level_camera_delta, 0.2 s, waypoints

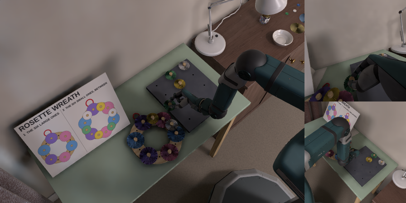R 82 1238 680, -79 60 -8, -11 0 99, 5, tips 15 32 124, 16 58 125, 7 45 62. Base. Camera 2132, 0 87 49, 100 1 0

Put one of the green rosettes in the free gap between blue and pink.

R505500450500493500495t501511497i502490497m500500500 B500500500
